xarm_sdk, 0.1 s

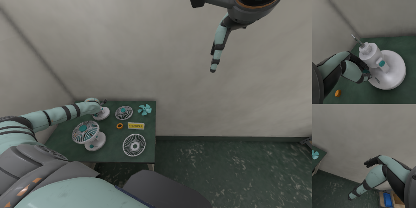R 405 -3 531, 0 0 -100, 100 0 0, 81, tips 13 -10 103, 18 89 104, 3 90 105. L 357 616 50, 12 3 -99, -4 -100 -3, 11, tips 13 -27 104, 18 -48 105, 3 -52 105. Base. Camera 89 33 664, 62 26 -74, 38 -93 -2
right.set_servo_cartesian([405.0, -2.7, 531.1, -179.8, -0.1, 90.0])
right.set_gripper_position(850)
right.move_thumb(12.6, -10.3, 103.3)
right.move_index(17.8, 89.0, 104.3)
right.move_middle(3.4, 89.6, 105.3)
left.set_servo_cartesian([357.1, 616.1, 50.0, -178.2, -6.9, -2.3])
left.set_gripper_position(115)
left.move_thumb(12.7, -26.7, 104.1)
left.move_index(17.8, -48.1, 105.1)
left.move_middle(3.0, -52.2, 105.0)
base.move(0.0, 0.0, 0.0)

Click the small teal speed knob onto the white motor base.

right.set_servo_cartesian([405.1, -2.9, 531.0, -179.7, -0.2, 90.0])
left.set_servo_cartesian([360.2, 616.2, 43.3, -178.1, -6.8, -2.4])
left.set_gripper_position(2)
left.move_thumb(13.7, -36.7, 101.1)
left.move_index(16.9, -43.1, 103.1)
left.move_middle(3.9, -46.9, 102.6)
base.move(0.0, -0.1, 0.0)
